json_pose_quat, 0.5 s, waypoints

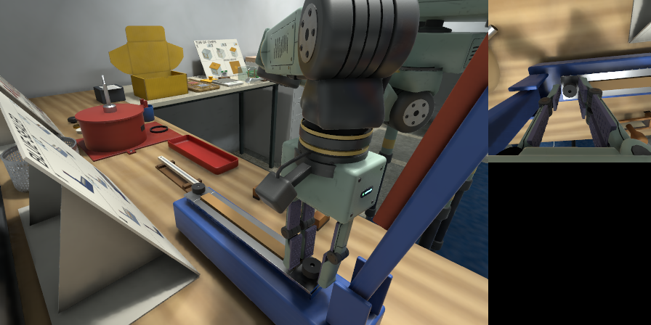R 766 142 910, 0 0 -100, -5 -100 0, 31. Base. Camera 979 268 1161, -57 -69 -46, -77 64 0
{"arm": {"position": [0.766, 0.142, 0.910], "rotation": [0.001, 1.000, -0.026, 0.000], "gripper": 0.031}, "base": [0.000, 0.000, 0.000]}

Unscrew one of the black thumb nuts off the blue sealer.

{"arm": {"rotation": [0.001, 0.810, -0.586, 0.000]}}
